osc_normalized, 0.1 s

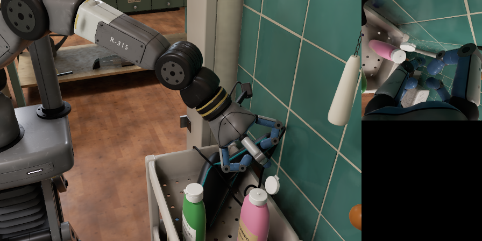R 418 505 1129, 44 55 -71, 90 -27 35, 6, tips 0 0 123, 19 0 91, 0 19 91, -19 0 91. Camera 843 204 1543, -79 27 -54, 32 95 0

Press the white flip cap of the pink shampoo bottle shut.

[0.004, 0.063, -0.042, 0.000, 0.000, 0.000, 0.91, 0.000, 0.000, 0.000, 0.000, 0.000, 0.000, 0.000, 0.000, 0.000, 0.000, 0.000, 0.000]
